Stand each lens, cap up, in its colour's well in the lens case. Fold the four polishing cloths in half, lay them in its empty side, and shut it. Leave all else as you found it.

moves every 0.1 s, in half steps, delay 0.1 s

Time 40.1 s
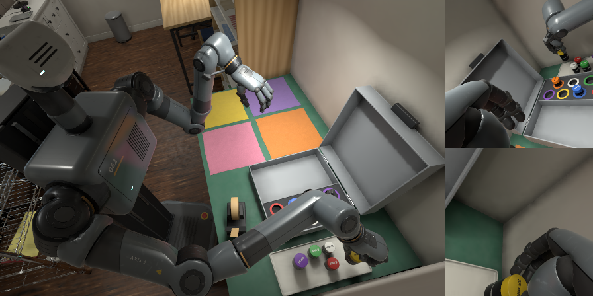C553 R570676280496599484596499473030t516522624i525568625m506569625r487542556e463638266 L510633390515598490417518554048t516485623i526421625m506420625r485421621e446670412

R488476538499496503500
R481492558499490503500
R478498567500488500500
R478498567500488500500
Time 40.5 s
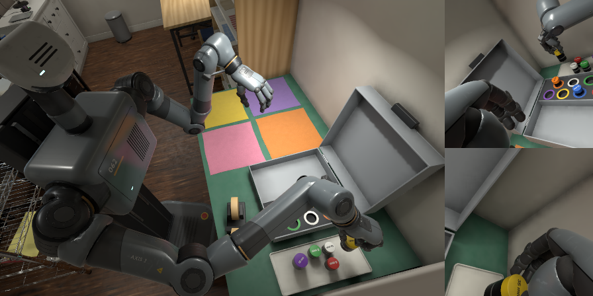C553 R568671288495598483597500476030t516522624i525568625m506569625r487542556e463637267 L510633390515598490417518554048t516485623i526421625m506420625r485421621e446670412

R479500566500488500500
R479500566500488500500
R478500567500488500500
R478500567500488500500e502504515
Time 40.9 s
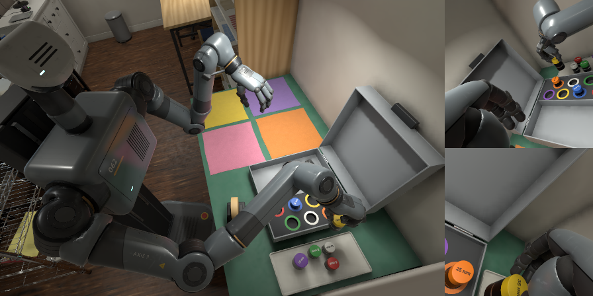C553 R563671304498598483599500486030t516522624i525568625m506569625r487542556e462640270 L510633390515598490417518554048t516485623i526421625m506420625r485421621e446670412

R479500566500488500500
R479498566501488502500
R478498567501488502500
R480500564500490500500
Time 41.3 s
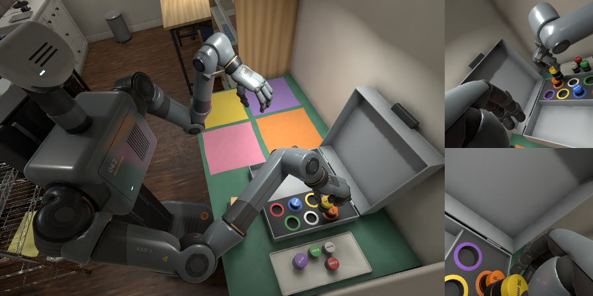C553 R558671319499598483600500496030t516522624i525568625m506569625r487542556e463641275 L510633390515598490417518554048t516485623i526421625m506420625r485421621e446670412

R485510549500494500500e503494510
R489522532e506490499
R494534513e499500498
R499540503
